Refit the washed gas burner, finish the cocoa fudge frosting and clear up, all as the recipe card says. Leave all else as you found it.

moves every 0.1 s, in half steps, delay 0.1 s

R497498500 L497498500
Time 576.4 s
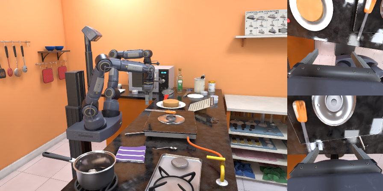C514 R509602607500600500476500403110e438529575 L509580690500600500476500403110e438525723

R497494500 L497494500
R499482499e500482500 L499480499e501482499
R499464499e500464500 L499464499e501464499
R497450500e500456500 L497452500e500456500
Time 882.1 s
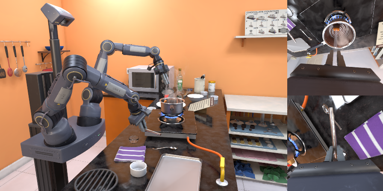C514 R499618524528591532441542431012e429525464 L540568596536589471564500577011e441506611

L551498441
L564498456
L574498478
L572498504
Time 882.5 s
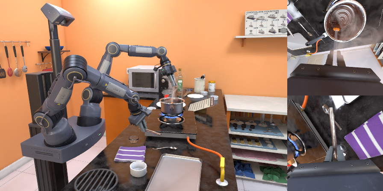C514 R500618524528591532441542431012e430525465 L552568584535589471564500577011e451509603

L554498536
L527496562
L495496574
L468496574
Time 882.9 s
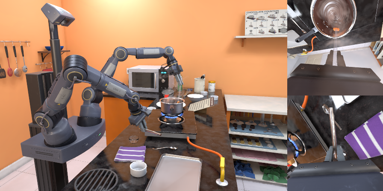C514 R500618524528591532441542431012e429525465 L562568593536589470564500577011e462516602

L445498558
L429498546
L420498522
L421496498
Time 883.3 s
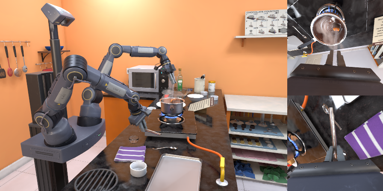C514 R500618524528591532441542431012e429525464 L550568605537588471563499577011e453511609

L439498466
L465498441
L498500428
L523498427
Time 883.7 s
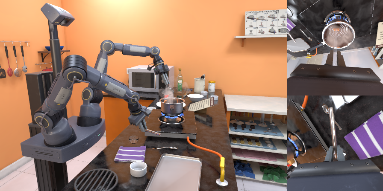C514 R499618524528591532441542431012e430525464 L540568597536589471564499577011e441506612

L548498438
L562498456
L561498498
L546498533
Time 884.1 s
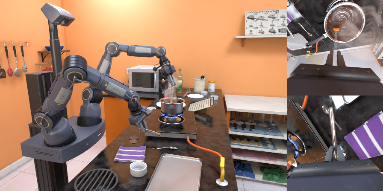C514 R500618524528591532441542431012e430525465 L551568585535589471564500577011e450509605

L503498554
L460496550
L440496516
L446498473
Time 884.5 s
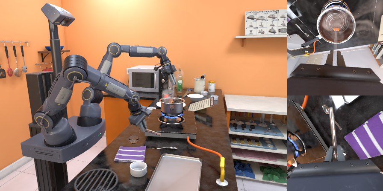C514 R500618524528591532441542431012e429525465 L550568595536588471563500577011e451510607

L487500445
L528498442
L559500462
L570498485
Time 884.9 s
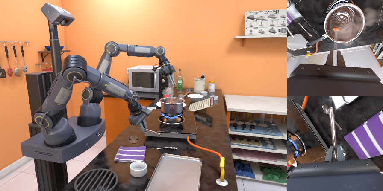C514 R500618524528591532441542431012e430525464 L550568585535589471564500577011e449509605

L562498521
L542496549
L512496567
L484498574
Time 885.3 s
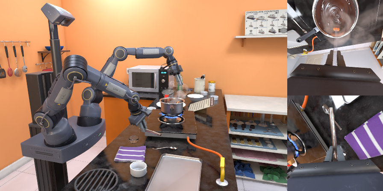C514 R500618524528591532441542431012e429525465 L562568591535589471564500577011e462516602

L455496567
L439496553
L425498532
L421498512
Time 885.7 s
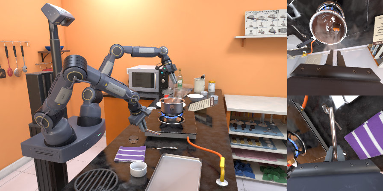C514 R499618524528591532441542431012e429525464 L552568604536588470564500577011e455513609

L429498486
L446498467
L470498459
L490498461
